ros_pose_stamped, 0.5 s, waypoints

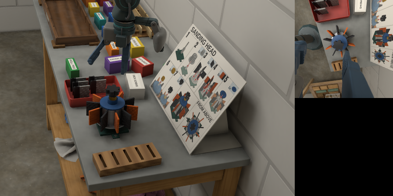R 673 -59 235, 0 0 -100, 90 -44 0, 90. Camera 291 -1296 993, 30 78 -55, 95 -31 8
pose: {position: {x: 0.6728, y: -0.0594, z: 0.2350}, orientation: {x: 0.849, y: 0.528, z: 0.002, w: 0.002}}
gripper: {position: 0.0900}

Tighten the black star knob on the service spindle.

pose: {position: {x: 0.6733, y: -0.0593, z: 0.2534}, orientation: {x: 0.849, y: 0.528, z: 0.000, w: 0.001}}
